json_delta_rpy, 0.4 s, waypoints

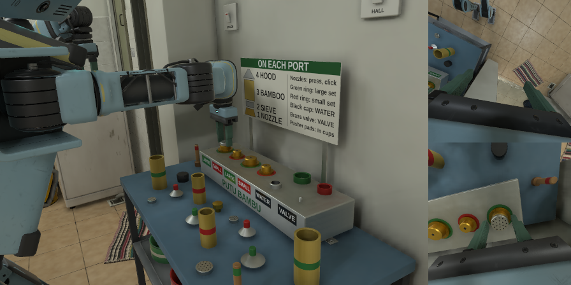R 641 -85 120, 0 0 -100, 24 97 0, 48. L 362 300 346, 0 1 -100, 0 100 1, 110. Base. Camera -90 -898 463, 61 73 -30, 75 -66 -7

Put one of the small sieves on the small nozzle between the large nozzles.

{"right": {"position": {"x": -1.4, "y": 0.8, "z": 8.9}, "grip": 0.46}, "left": {"position": {"x": 0.2, "y": 0.0, "z": -0.1}}, "base": {"forward": -0.1, "left": -0.1, "turn_left": 0.0}}
